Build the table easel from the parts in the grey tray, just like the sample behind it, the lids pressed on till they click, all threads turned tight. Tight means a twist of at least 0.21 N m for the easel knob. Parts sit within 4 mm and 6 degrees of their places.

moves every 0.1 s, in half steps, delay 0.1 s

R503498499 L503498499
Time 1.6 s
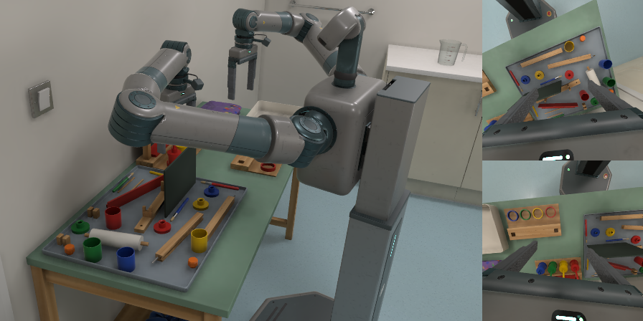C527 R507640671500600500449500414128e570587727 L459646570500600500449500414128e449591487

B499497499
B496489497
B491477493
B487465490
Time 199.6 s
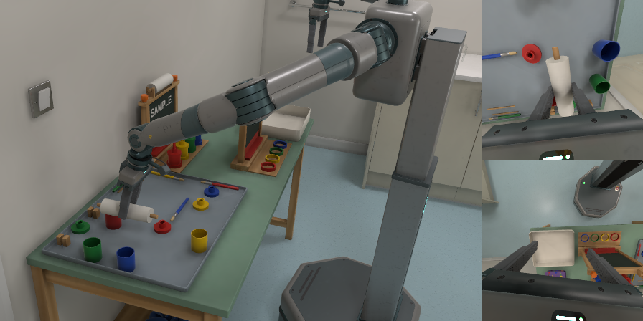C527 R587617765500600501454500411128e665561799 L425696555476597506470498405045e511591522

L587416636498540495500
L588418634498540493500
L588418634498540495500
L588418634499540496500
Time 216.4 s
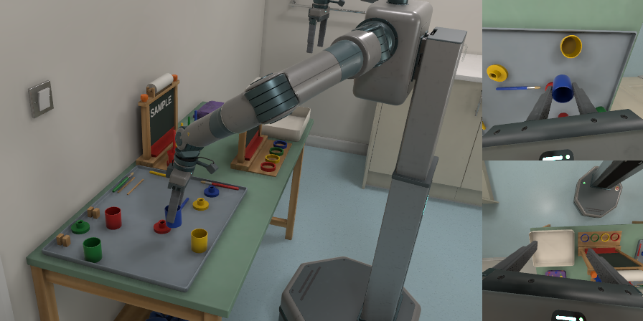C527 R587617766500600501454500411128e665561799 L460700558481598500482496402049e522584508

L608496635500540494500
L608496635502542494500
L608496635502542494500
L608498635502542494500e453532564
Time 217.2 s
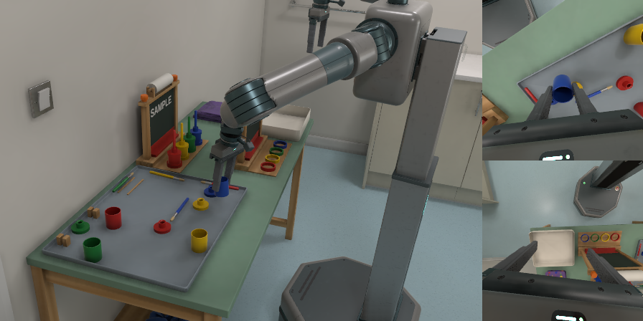C527 R587617766500600501454500411128e665561799 L495700605489599507438499422049e509593525

L609496633503540497500
L608496635503542497500
L607496634505542498500e461548637
L607496634505542498500e468546648
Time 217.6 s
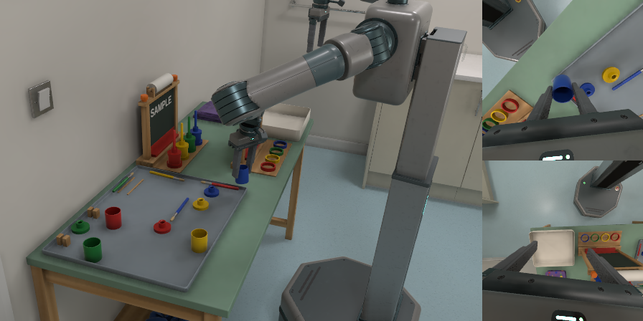C527 R587617766500600501454500411128e665561799 L513699628493599511421501438049e501602543

L601496637505542498500e473540656
L596496639505542498500e484538662
L585496646506542500500e491530665
L577494651506542500500e501522666
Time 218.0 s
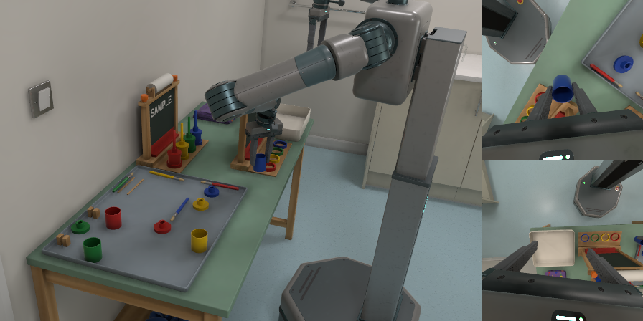C527 R587617766500600501454500411128e665561799 L530699652497599514408503460049e495609569

L567496656506540500500e508514665
L559496660506540500500e516506661
L552496661508540501500e524500656
L550494661508542501500
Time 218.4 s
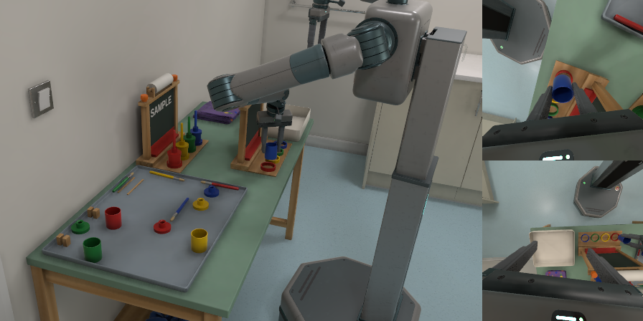C527 R587617766500600500454500411128e665561799 L541699679501598517402504483049e496612598

L548494660510540502500
L548494660510540502500
L547494658510540502500e554490632
L546496649509538503500
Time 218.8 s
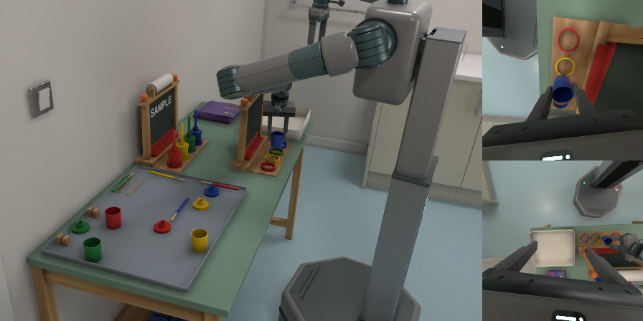C527 R587617766500600500454500411128e665561799 L549698707505598521400503507049e502612623

L538506622509530503500
L529520591508522503500
L516534550506512502500
L507542522
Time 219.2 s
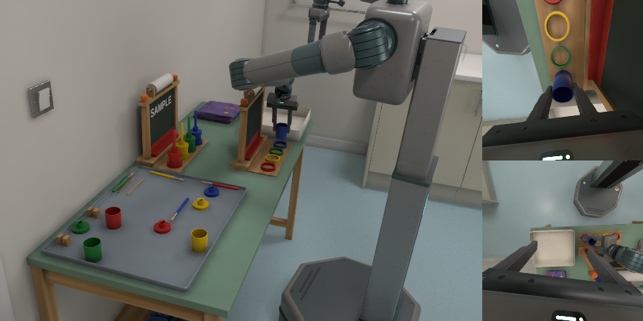C527 R587617766500600500454500411128e664561799 L556699730508597524404501527049e511611641

L501534503502502501500
L499522497
hold
L501504498
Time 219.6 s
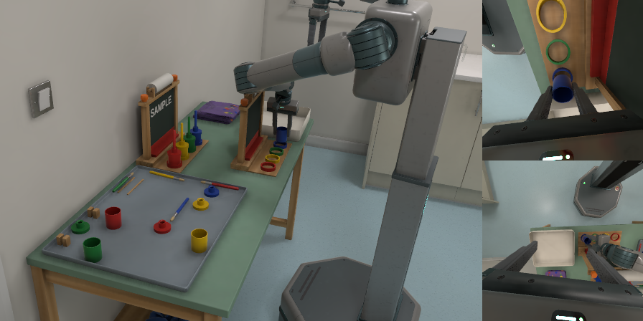C527 R587617766500600500454500411128e664561799 L556706733508597524404501530049e514615643

hold
hold
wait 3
L499498496
L498498495
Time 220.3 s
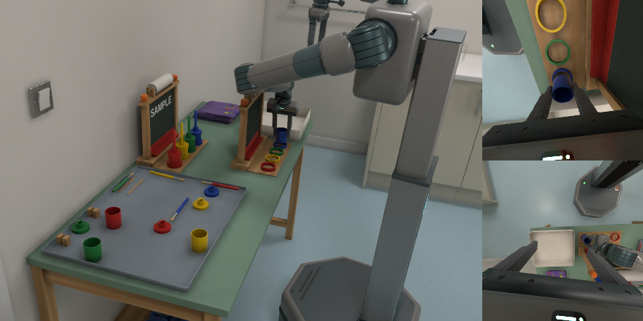C527 R587617766500600500454500411128e664561799 L556706733508597525404500530049e514616643

hold
L499498496
hold
hold
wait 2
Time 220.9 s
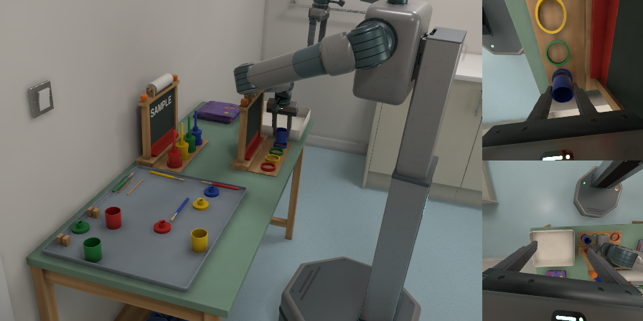C527 R587617766500600500454500411128e664561799 L556706732508597525404500530049e514616643

hold
L499502497
L499508497499498502500
L499514496
L501516496
L501518496
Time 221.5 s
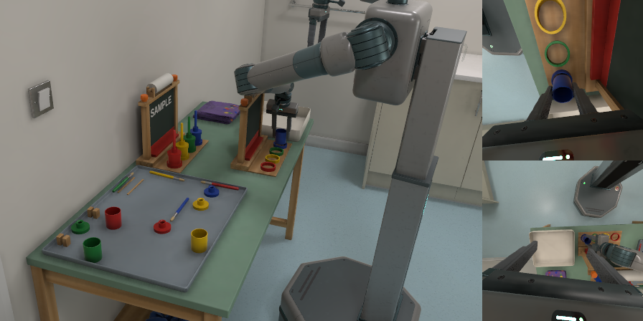C527 R587617766500600500454500411128e664561799 L556708732507597524404500529049e515616643

L501518498
L501518498
L501516498
L501510496
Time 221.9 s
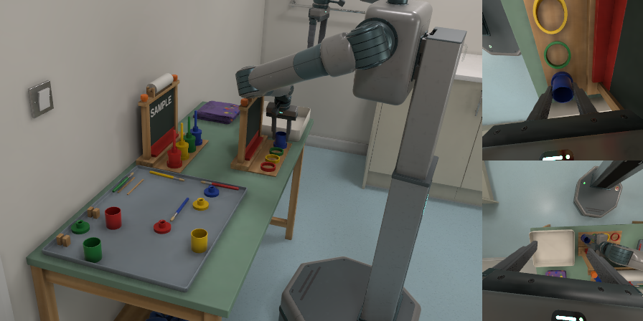C527 R587617766500600500454500411128e664561799 L556712732507597524404500529049e516618643

L501504496
hold
hold
L501500498500500500517
Le501494504
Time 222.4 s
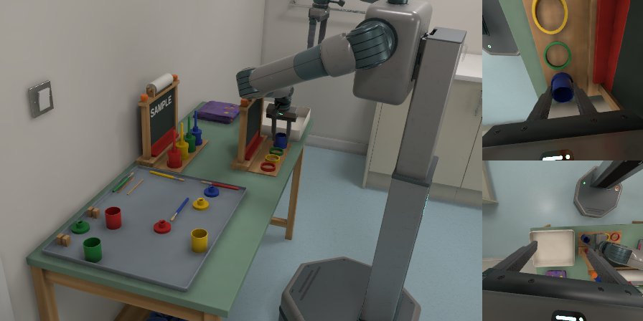C527 R587617766500600500454500411128e664561799 L556713732507597524404500529049e516619643

L501498498
hold
L501488498
L501472498
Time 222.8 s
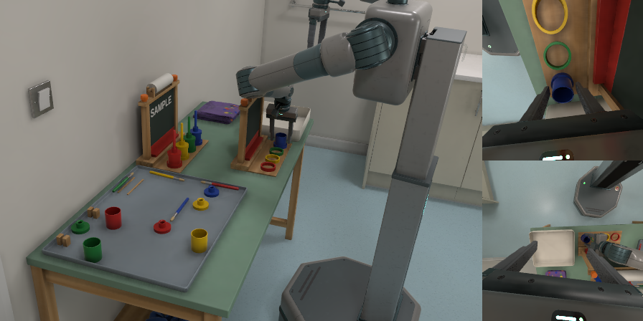C527 R587617766500600500454500411128e664561799 L556713732507597524404500529066e516619643

L497450490500498500500
L493430478500496500500
L480432448497488501500
L464450412496480501500e446472438
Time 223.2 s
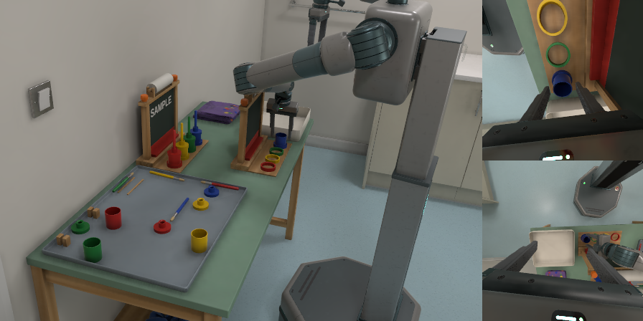C527 R587617766500600500454500411128e664561799 L555705730507597524404500527066e514615642

L449474377494470500500e439484410
L438488354493464502500e438492388
L436494343493460502500e441496374
L435496338493460502500
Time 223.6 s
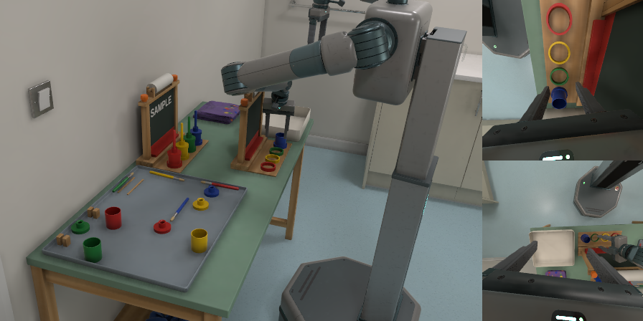C527 R587617766500600500454500411128e664561799 L547700710502597522401499510066e504611628

L435496338493460502500
L433496338493460502500
L431496339492460504500e472488356
L428496340494460504500e479484352
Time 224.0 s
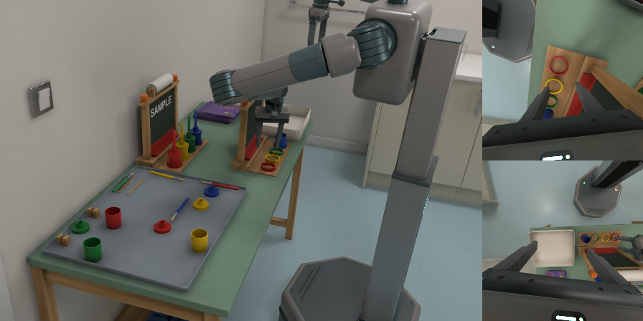C527 R587617766500600500454500411128e665561799 L536699683496598519401498486066e496611604

L421496344494458504500e486476350
L412496349496458505500e495474345
L401496356496458505500e503468350
L393496361496460505500e510462355
